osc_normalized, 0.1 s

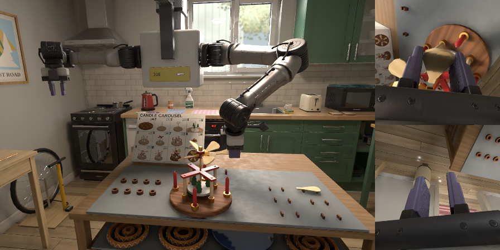R 340 -431 1288, 1 0 -100, -48 87 0, 28. L 390 320 1086, -48 2 -88, 87 7 -48, 41. Base. Camera 1160 301 1360, -95 -19 -23, -19 98 -1

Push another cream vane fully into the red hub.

[0.000, 0.000, 0.000, 0.000, 0.000, 0.000, 0.40, -0.002, -0.038, -0.004, 0.000, 0.000, 0.000, 0.35, 0.000, 0.000, 0.000]
